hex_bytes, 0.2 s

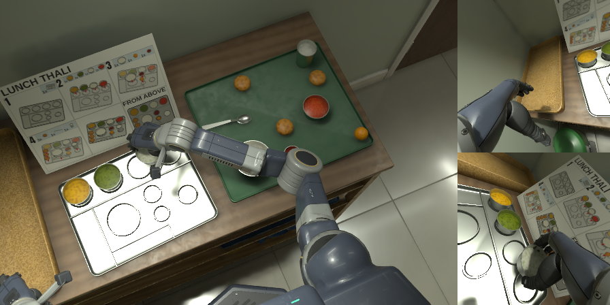R -223 1301 471, 0 100 0, -92 0 39, 65, tips 14 8 124, 21 88 126, 4 89 125, -13 84 122, -28 85 109. L -446 1169 83, 0 100 0, 80 0 -59, 96, tips 15 12 123, 21 -106 124, 4 -106 125, -13 -107 122, -28 -104 102. Base. Camera 1369, 0 94 34, 100 0 0

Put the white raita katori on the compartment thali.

9358DE8188018037A07A28008008008008008008008008008008008008008008007FA7FE802800800800000800800800800800800800800800800800800800800800800800800
